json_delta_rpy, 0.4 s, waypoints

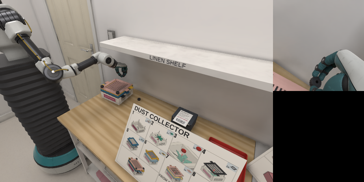R 525 -437 160, 21 -6 -97, 97 13 21, 17, tips 16 33 123, 24 64 125, 6 65 125, -10 43 56, -22 42 51. Base. Camera -51 -1222 647, 56 61 -55, 73 -68 -1

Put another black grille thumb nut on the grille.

{"arm": {"position": {"x": -11.4, "y": 66.2, "z": -20.5}, "rotation": {"roll": 3.2, "pitch": 11.5, "yaw": 20.0}, "grip": 0.02, "thumb": {"thumb_x": 0.8, "thumb_y": 16.5, "thumb_z": -5.7}, "index": {"index_x": -1.6, "index_y": -7.8, "index_z": -2.6}, "middle": {"middle_x": -0.4, "middle_y": -9.0, "middle_z": -3.4}, "ring": {"ring_x": 0.3, "ring_y": -0.1, "ring_z": 0.0}, "little": {"little_x": 0.6, "little_y": -0.5, "little_z": 0.4}}}
